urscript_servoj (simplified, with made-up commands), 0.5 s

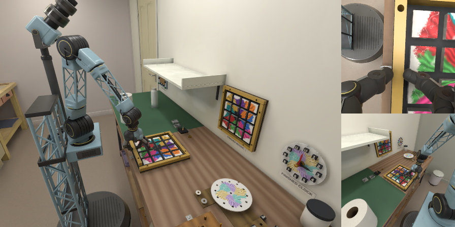R joints 57 7 18 139 15 44 -52, 372 -183 1033, 3 26 -97, 100 1 3, 15, tips 0 -20 175, 30 106 172, 0 18 177, -30 95 176. Torso joints 526. Base. Camera 213 -1168 1734, 36 84 -42, 92 -39 1
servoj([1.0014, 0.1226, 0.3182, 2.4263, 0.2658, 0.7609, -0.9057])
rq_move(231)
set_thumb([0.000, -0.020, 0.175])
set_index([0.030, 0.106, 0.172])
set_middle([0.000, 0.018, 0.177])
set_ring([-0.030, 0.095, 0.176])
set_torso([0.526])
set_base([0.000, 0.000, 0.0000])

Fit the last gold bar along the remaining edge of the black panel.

servoj([1.0010, 0.1301, 0.3158, 2.4323, 0.2666, 0.7456, -0.9025])
rq_move(255)
set_thumb([0.000, -0.013, 0.173])
set_index([0.030, 0.109, 0.170])
set_middle([0.000, 0.007, 0.173])
set_base([0.000, 0.000, 0.0003])
